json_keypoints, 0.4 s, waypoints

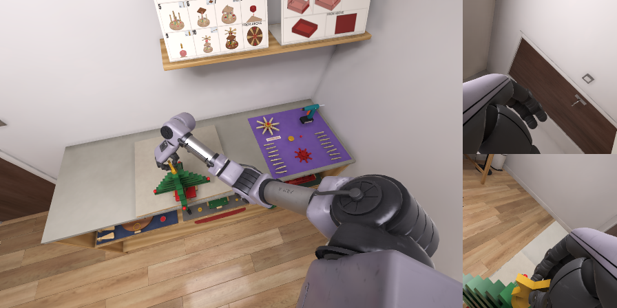R 604 -261 302, -1 -1 -100, 52 85 -1, 4, tips 15 39 122, 21 58 124, 5 59 123, -11 40 59, -27 38 53. L 478 295 445, 68 8 -72, -73 12 -67, 42, tips 15 -18 124, 23 -76 125, 5 -75 125, -13 -76 122, -34 -76 109. Base. Head -60 58. Camera 194 -60 994, 27 -46 -84, -87 -50 0
{"right": {"points": [604.6, -260.6, 422.2, 597.5, -271.5, 302.3, 610.0, -251.2, 302.1], "thumb": [14.6, 39.2, 121.9], "index": [21.4, 57.6, 123.5], "middle": [5.0, 58.6, 123.3], "ring": [-11.5, 40.4, 58.6], "little": [-27.3, 38.1, 53.3]}, "left": {"points": [395.4, 285.1, 531.5, 454.9, 298.6, 423.5, 500.3, 290.9, 465.6], "thumb": [15.2, -18.1, 124.2], "index": [23.1, -75.6, 125.2], "middle": [5.0, -75.3, 125.1], "ring": [-13.4, -76.3, 121.8], "little": [-34.2, -76.5, 109.4]}, "base": [0.0, 0.0, 0.000], "head": [-1.051, 1.006]}

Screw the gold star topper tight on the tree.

{"right": {"points": [604.2, -259.2, 422.2, 594.5, -260.6, 302.2, 614.4, -258.7, 302.2], "thumb": [20.0, 70.8, 103.9], "index": [20.4, 41.6, 116.4], "middle": [5.0, 40.6, 114.3], "ring": [-11.5, 41.3, 56.6], "little": [-27.2, 39.0, 52.0]}, "left": {"points": [395.7, 285.3, 531.7, 455.3, 298.9, 423.9, 500.6, 291.1, 465.9], "thumb": [15.3, -18.0, 124.2], "index": [22.9, -75.2, 125.2], "middle": [5.0, -74.8, 125.3], "ring": [-13.7, -76.0, 121.7], "little": [-34.4, -76.3, 109.5]}, "base": [0.2, 0.1, 0.000]}
